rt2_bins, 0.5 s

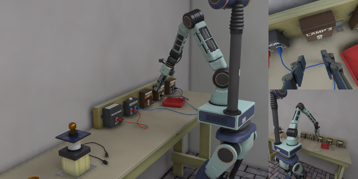R 553 -127 178, 49 4 -87, 9 -100 1, 41. Base. Camera -608 1564 704, 61 -75 -26, -78 -62 -3

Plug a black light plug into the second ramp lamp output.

0 122 157 127 128 128 142 179 128 128 128
